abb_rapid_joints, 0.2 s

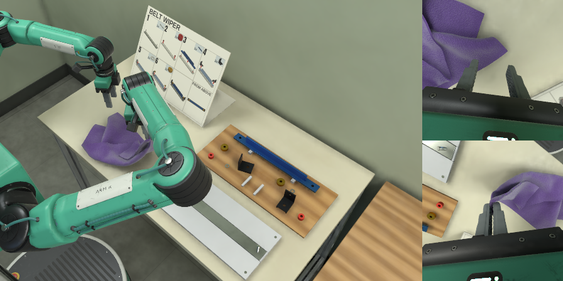R joints 123 41 -115 116 -69 78 27, 502 -172 169, 0 -1 -100, -65 76 -1, 4. L joints 94 34 -92 102 -82 88 14, 557 108 97, -8 -5 -100, 81 59 -9, 48. Torso joints 585. Base. Camera 59 -847 1131, 45 42 -79, 67 -74 -1
T_ROB_R: MoveAbsJ [122.6,40.9,-114.8,115.8,-69.4,78.3,26.7], vmax, fine, tool0;
T_ROB_R: g_MoveTo 3.9;
T_ROB_L: MoveAbsJ [94.0,33.6,-92.3,102.0,-81.8,88.1,14.2], vmax, fine, tool0;
T_ROB_L: g_MoveTo 47.5;
Set_torso [585.4];
Set_base [0.0,0.0,0.0];

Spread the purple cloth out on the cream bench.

T_ROB_R: MoveAbsJ [122.5,40.9,-114.8,115.7,-69.4,78.3,26.5], vmax, fine, tool0;
T_ROB_R: g_MoveTo 0.0;
T_ROB_L: MoveAbsJ [90.6,33.9,-94.1,101.9,-85.3,85.1,15.6], vmax, fine, tool0;
Set_base [0.1,0.1,0.0];
